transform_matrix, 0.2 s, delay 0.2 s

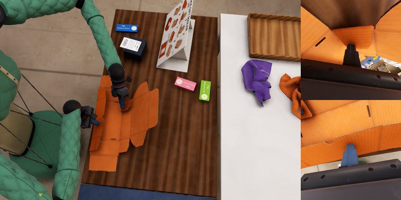R 536 -25 45, 43 1 -90, 2 -100 0, 0. L 660 92 42, 18 -61 -77, 66 -51 55, 0. Base. Camera 876 -509 1480, -4 42 -91, 99 11 0
right matrix: 0.904 0.022 0.427 0.536 0.021 -1.000 0.006 -0.025 0.427 0.004 -0.904 0.045; gripper: 0.000
left matrix: 0.731 0.658 0.180 0.660 0.609 -0.510 -0.608 0.092 -0.308 0.554 -0.773 0.042; gripper: 0.000
base: 0.000 0.000 0.000

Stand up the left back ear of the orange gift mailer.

right matrix: 0.906 0.023 0.423 0.537 0.022 -1.000 0.006 -0.026 0.423 0.004 -0.906 0.042
left matrix: 0.731 0.658 0.180 0.620 0.609 -0.510 -0.608 0.110 -0.308 0.553 -0.774 0.056
